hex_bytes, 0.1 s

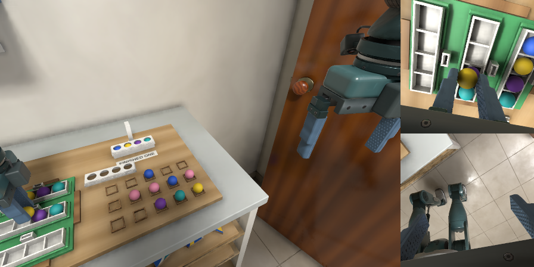R 222 193 235, 0 100 0, 99 0 12, 110. L -372 369 235, 1 100 1, -45 0 89, 26. Base. Camera 448, 0 58 81, 100 0 0

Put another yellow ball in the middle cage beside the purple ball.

80080080080080080000084781782E800800800C8B800800800
